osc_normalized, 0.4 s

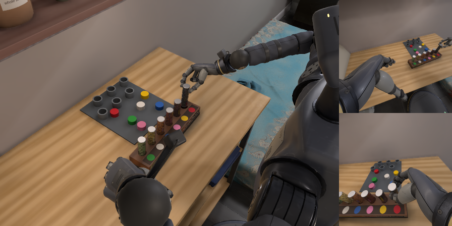R 493 -261 148, 23 67 -71, 94 -33 0, 23, tips 15 28 124, 23 66 126, 6 65 125, -10 42 57, -22 41 52. L 333 286 363, -12 -50 -86, -99 10 8, 96, tips 15 12 123, 21 -106 124, 4 -106 125, -13 -107 122, -28 -104 102. Base. Camera 144 569 907, 32 -63 -71, -87 -50 5

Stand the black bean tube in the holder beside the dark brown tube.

[0.005, -0.002, -0.141, 0.000, 0.000, 0.000, 0.83, -0.008, 0.000, -0.004, 0.000, 0.000, 0.000, 0.000, 0.000, 0.000, 0.000, 0.000, 0.000, 0.000, 0.000, 0.000, 0.000, 0.000, 0.000, 0.000, 0.000, 0.000, -1.00, 0.000, 0.000, 0.000, 0.000, 0.000, 0.000, 0.000, 0.000, 0.000, 0.000, 0.000, 0.000, 0.000, 0.000, 0.000, 0.000, 0.000, 0.000]
